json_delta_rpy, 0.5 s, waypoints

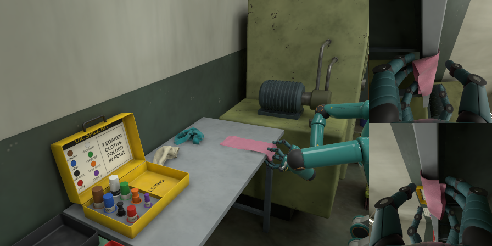R 592 -57 835, 97 23 12, 11 3 -99, 58, tips 0 -38 145, 12 38 147, -12 38 146. L 593 40 836, 96 -24 12, -12 3 99, 60, tips 0 39 146, 12 -38 147, -12 -38 147. Base. Camera 178 1518 1643, 51 -78 -37, -84 -53 -6

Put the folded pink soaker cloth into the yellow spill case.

{"right": {"position": {"x": -4.8, "y": -0.7, "z": 6.8}, "grip": 0.39, "thumb": {"thumb_x": 0.0, "thumb_y": 4.2, "thumb_z": 0.4}, "index": {"index_x": 0.0, "index_y": -4.1, "index_z": 0.0}, "middle": {"middle_x": 0.0, "middle_y": -4.1, "middle_z": 0.0}}, "left": {"position": {"x": -4.6, "y": 0.3, "z": 6.5}, "grip": 0.40, "thumb": {"thumb_x": 0.0, "thumb_y": -5.2, "thumb_z": -0.6}, "index": {"index_x": 0.0, "index_y": 5.9, "index_z": 0.6}, "middle": {"middle_x": 0.0, "middle_y": 5.9, "middle_z": 0.6}}, "base": {"forward": 0.2, "left": 0.0, "turn_left": 0.0}}
